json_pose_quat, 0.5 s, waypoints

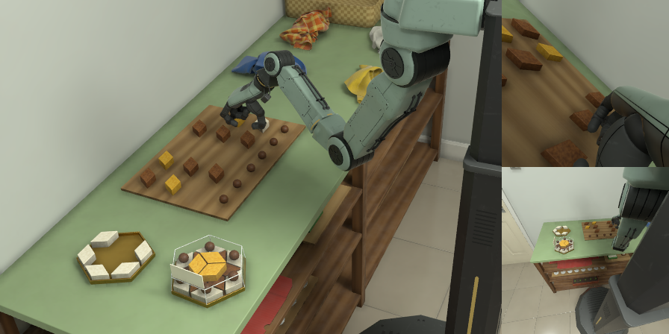R 648 -271 838, 0 -6 -100, 100 7 0, 27, tips 22 24 128, 22 88 130, 8 52 89, -13 49 79. Base. Camera -228 1336 1996, 39 -72 -58, -90 -42 -8
{"arm": {"position": [0.648, -0.271, 0.838], "rotation": [0.020, 0.682, 0.731, -0.020], "gripper": 0.027, "thumb": [0.022, 0.024, 0.128], "index": [0.022, 0.088, 0.130], "middle": [0.008, 0.052, 0.089], "ring": [-0.013, 0.049, 0.079]}, "base": [0.000, 0.000, 0.000]}

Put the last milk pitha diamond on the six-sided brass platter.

{"arm": {"position": [0.633, -0.360, 0.838], "rotation": [0.000, 0.735, 0.678, -0.002]}}
